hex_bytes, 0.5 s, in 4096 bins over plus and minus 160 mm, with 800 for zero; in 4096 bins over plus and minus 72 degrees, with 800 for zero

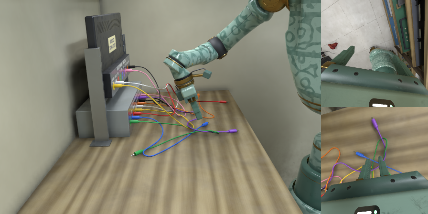R 120 383 1079, 35 94 0, -2 0 -100, 23. L 505 345 509, 0 100 0, -77 0 64, 110. Base. Camera 1230, -1 31 95, 100 5 0

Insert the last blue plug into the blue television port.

8BC5F28B49BE810398CB4800800800800800800000800800800
